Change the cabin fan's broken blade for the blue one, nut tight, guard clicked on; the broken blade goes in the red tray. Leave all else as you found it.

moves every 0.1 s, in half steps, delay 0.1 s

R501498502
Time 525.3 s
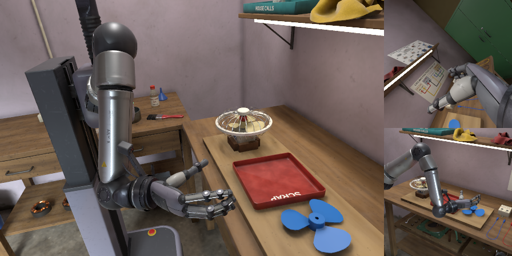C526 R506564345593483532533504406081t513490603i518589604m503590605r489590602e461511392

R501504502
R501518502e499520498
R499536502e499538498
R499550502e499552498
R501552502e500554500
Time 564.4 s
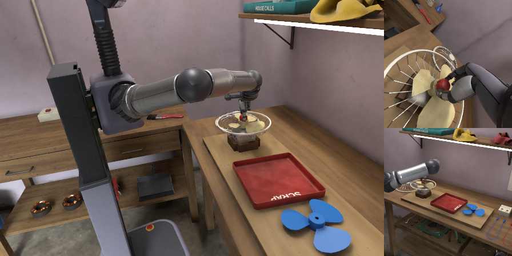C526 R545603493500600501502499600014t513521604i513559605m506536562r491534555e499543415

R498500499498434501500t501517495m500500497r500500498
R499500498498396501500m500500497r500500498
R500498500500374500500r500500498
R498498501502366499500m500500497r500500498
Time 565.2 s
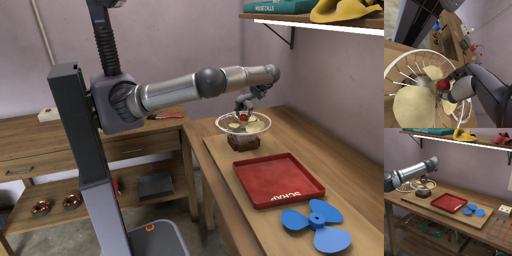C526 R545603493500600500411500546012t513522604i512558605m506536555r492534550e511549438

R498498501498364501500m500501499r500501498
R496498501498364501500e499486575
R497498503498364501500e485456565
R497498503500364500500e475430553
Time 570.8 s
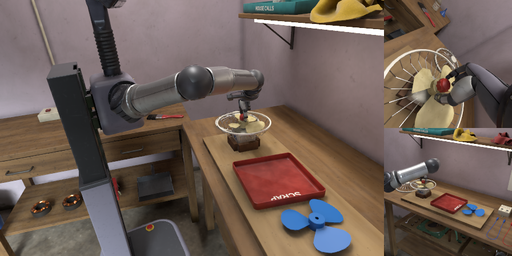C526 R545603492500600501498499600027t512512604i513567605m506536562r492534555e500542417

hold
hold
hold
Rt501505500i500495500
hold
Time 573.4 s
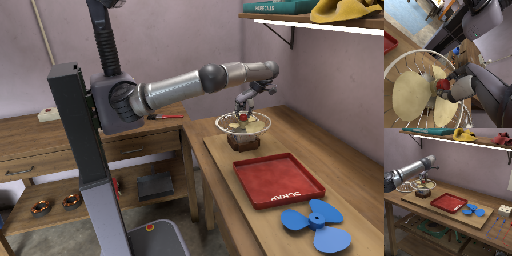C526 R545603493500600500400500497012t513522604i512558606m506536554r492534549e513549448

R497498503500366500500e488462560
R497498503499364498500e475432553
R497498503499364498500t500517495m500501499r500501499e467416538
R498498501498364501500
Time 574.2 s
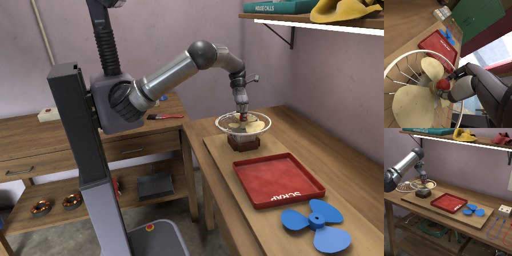C526 R545603493500600499508499400013t513522604i512558605m506538552r492536546e507532459

R498500501500366500500
R498498501500366500500
R498498501500366500500
R498498501500364500500
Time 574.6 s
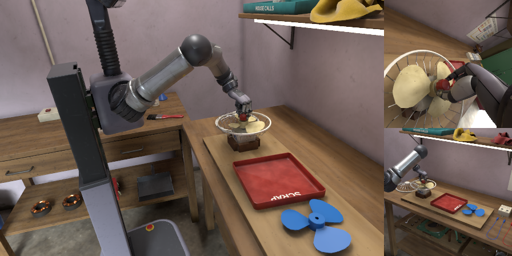C526 R545603493500600500577500436014t513521605i512557605m506538552r492536546e503526446

R496500501500364500500
R496500501500364500500
R498500501500366500500
R498498501501390498500
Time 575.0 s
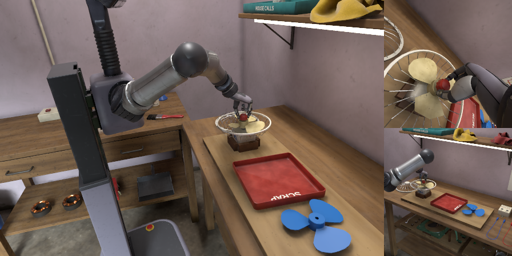C526 R545603493500600500599500512014t513521605i512557605m506538552r492536546e498529426

R498498501501432498500
hold
hold
hold
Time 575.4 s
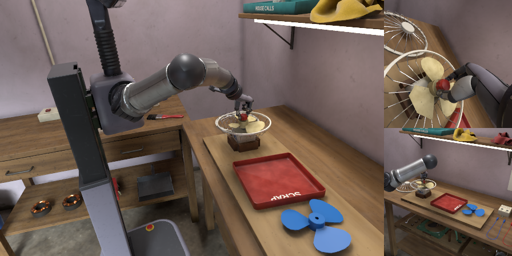C526 R545603493501600500587499550014t513521605i512557605m506538552r492536546e495534416

hold
R498500501500502500500t500514496i502485496
R498500501500504500500t500505499i501495499
R498500501500504500500t500499500i500501500
R500500500500512500500t500498500i500502500
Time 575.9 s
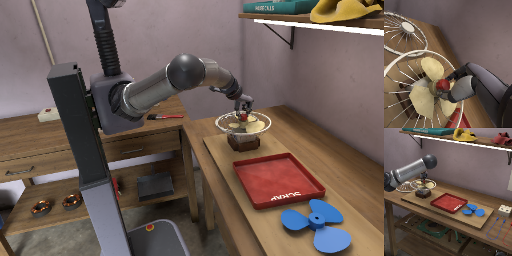C526 R545603493501600501587499549014t513521605i512557606m506538552r492536546e495534416

R500500500501548502500t500497500i500503500
R500500500501590502500t500496500i500504500
R499498502500618500500t500492500i500508500m500499504r500499504
R499496504499630498500t500494500i500506500m500498506e529464610
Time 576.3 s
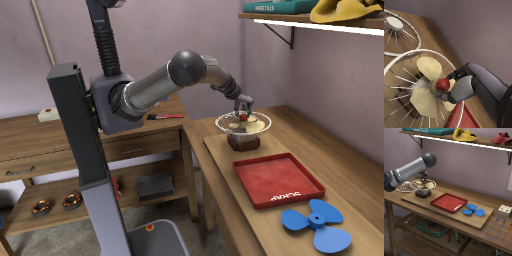C526 R545603492499600501596500527019t513518605i512561606m506538552r492536546e497531420

R499496504499634498500m500499507r500499504
R499498502499636498500m499499506r500499505
R496498501498636501500m499500504
R496498501498634501500m500500503r500499504
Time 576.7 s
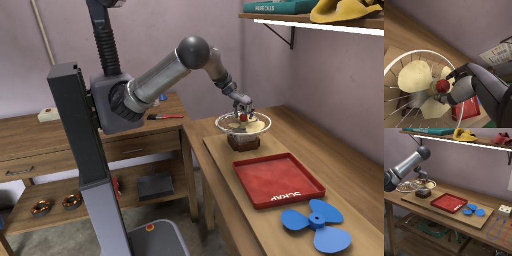C526 R546603493500600501587500450027t513512605i512567606m506536559r492535551e501526439

R497498503498634501500
R497498503500632500500
R497500503500632500500
R496500501500634500500
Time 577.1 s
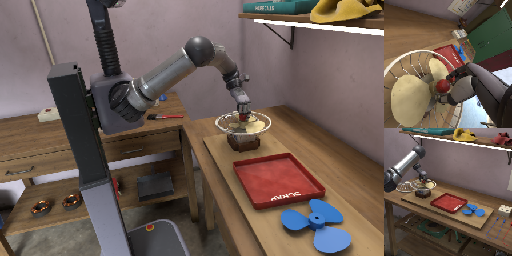C526 R545603493500600500524500403027t513512605i512567606m506536562r492534555e505530455

R498498501498634501500
R498498501498634501500
R498498501498632501500
R498498501500634500500
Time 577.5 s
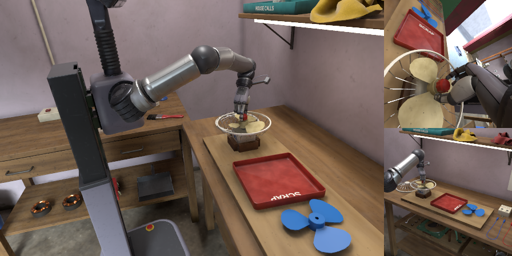C526 R545603493500600500447500415027t513512605i512567606m506536562r492534555e509538462

R498498501500634500500
R498498501500634500500
R498498501500634500500e507516415
R498498499501634502500e503524385
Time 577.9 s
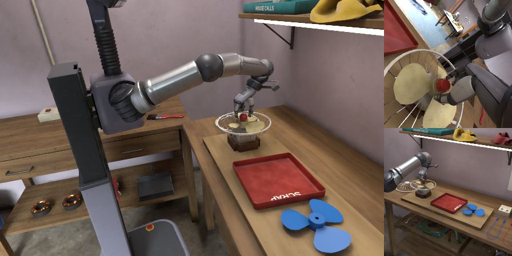C526 R545603493500600500402500479027t513512605i512567606m506536562r492534555e511543457

R498498499501634502500e495536364
R498496499501634502500e480526362
R498494501500634500500
R496494501500634500500
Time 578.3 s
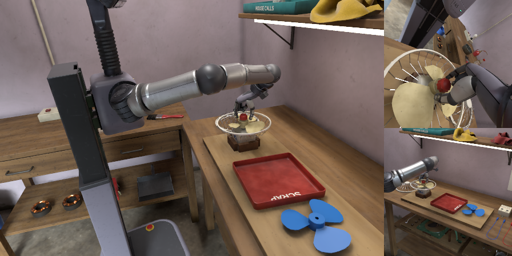C526 R545604493500600500417500556027t513512605i512567606m506536562r492534555e510547437

R497494503501634502500
R497496503502628501500
R497496503504590501500
R497498503504548501500
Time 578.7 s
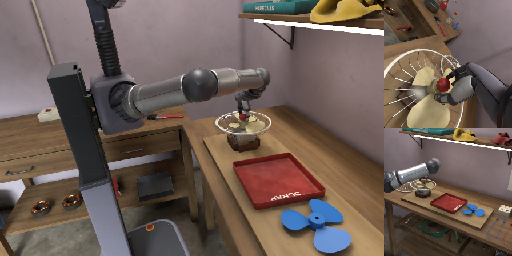C526 R545603492500600499481501598027t513512605i512567606m506536562r492534555e502544419

hold
R499500502
hold
hold
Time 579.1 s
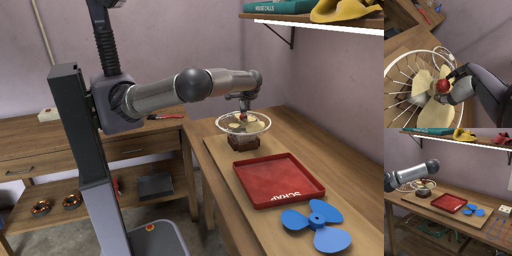C526 R545603493499600501502499600027t513512605i512567606m506536562r492534555e499543415

Rt500505500i501494500
hold
Rt500505500i500494500
Rt500505500i500493500
Rt500504500i500494500
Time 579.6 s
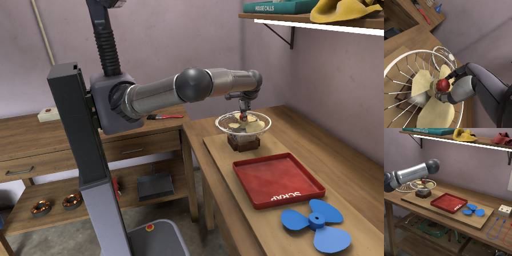C526 R545603493500600501502499600020t513516605i513562606m506536562r492534555e499543415

Rt500504500i500493500
Rt500505500i500498499
Rt500501500i500495499
Rt500508498i501489497m500500499r500500499
Rt501514496i503481495m500500497r500500498
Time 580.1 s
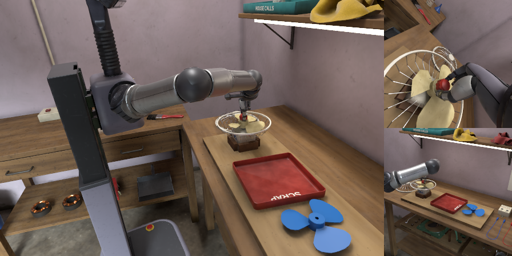C526 R545603493500600501502499600015t513520605i512558606m506536562r492534555e499543415

Rt502518494i504478493
Rm500500497r500500497
R498498501498476499500t501518495i503479493m500500497
R498498501498432499500r500500498
R498498501498394499500m500500497r500500498
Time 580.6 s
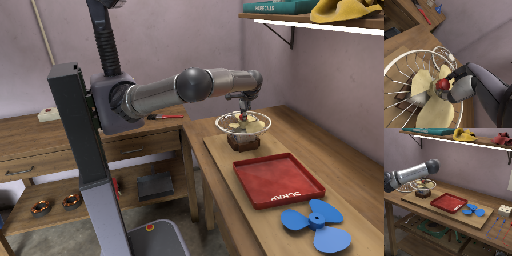C526 R545603493500600501499499600013t513521604i514557606m506536558r492534552e500543416

R498498501500372500500
R498498501502364501500m500500497r500500498
R498498501502362501500
R498498501501364502500r500501498
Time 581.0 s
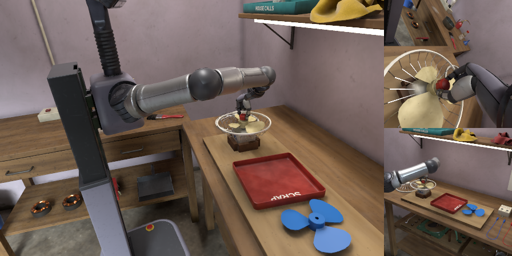C526 R545603493500600500437500578013t513522604i513557606m506536555r492534550e508547429

R498498501500364500500m500501499
R498498501500364500500
R498498501500364500500
R498498501498364499500m500501499r500501499e498484573
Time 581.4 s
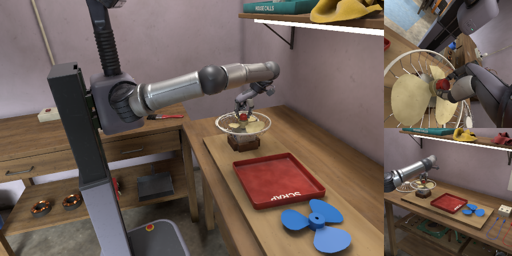C526 R545603493500600501400500508013t513521604i513557606m506537554r492535548e513549448

R499498502498364499500e486458562
R499498502499364498500e475430553
R499498502500364500500e466416541
R498498501500364500500
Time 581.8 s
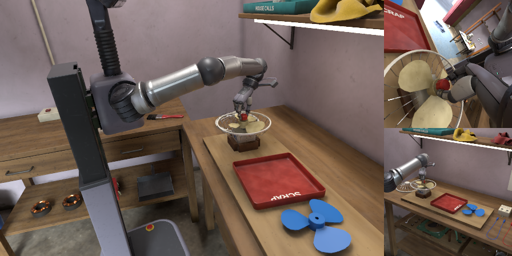C526 R545603493500600500426500433014t513521604i513557606m506538553r492535547e511544459

R498498501498364501500e469430492
R498498501500364500500
R498498501500366500500
R498498501500366500500
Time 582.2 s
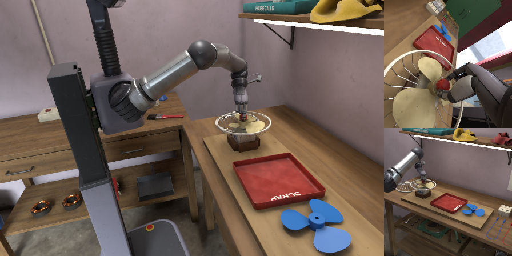C526 R545603493500600499497499400014t513521604i513557606m506538553r492535547e506531460

R498498501500366500500
R498498501500364500500
R499498502500364500500
R499498502500366500500
